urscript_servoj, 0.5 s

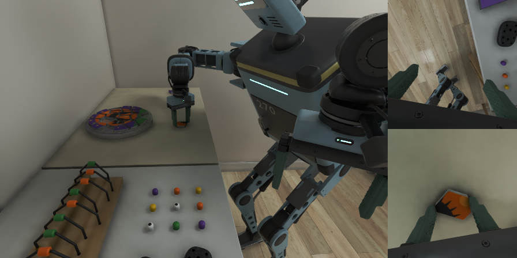R joints 118 71 -91 137 86 -88 -34, 362 -287 21, -1 0 -100, 98 18 -1, 56. L joints 122 73 -59 121 -73 116 -90, 392 363 201, 0 0 -100, 61 -79 0, 110. Torso joints 324. Base. Camera 667 497 439, -37 -80 -48, -91 42 1
servoj([2.0600, 1.2395, -1.5866, 2.3992, 1.4938, -1.5287, -0.5925]) # right
rq_move(126) # right
servoj([2.1225, 1.2675, -1.0317, 2.1153, -1.2818, 2.0159, -1.5763]) # left
rq_move(0) # left
set_torso([0.324])
set_base([0.000, 0.000, 0.0000])

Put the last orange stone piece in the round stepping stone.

servoj([2.1001, 1.2381, -1.5436, 2.3824, 1.5621, -1.5737, -0.6056]) # right
rq_move(150) # right
set_base([0.000, 0.000, 0.0001])
